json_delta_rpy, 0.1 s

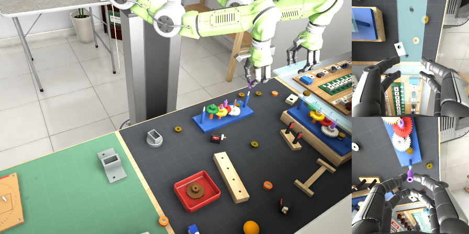R 425 170 143, 4 17 -98, -97 25 0, 7, tips 19 -12 146, 18 12 146, -18 6 144, -18 -6 143. L 427 397 148, 0 -1 -100, -100 1 0, 38, tips 19 26 146, 18 -27 146, -18 -27 146, -18 27 145. Base. Camera 953 -506 688, -61 39 -69, 49 87 6

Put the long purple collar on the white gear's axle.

{"right": {"position": {"x": 1.4, "y": -10.1, "z": -4.1}, "rotation": {"roll": 0.1, "pitch": 0.1, "yaw": 1.6}, "grip": 0.00}, "left": {"grip": 0.18}}
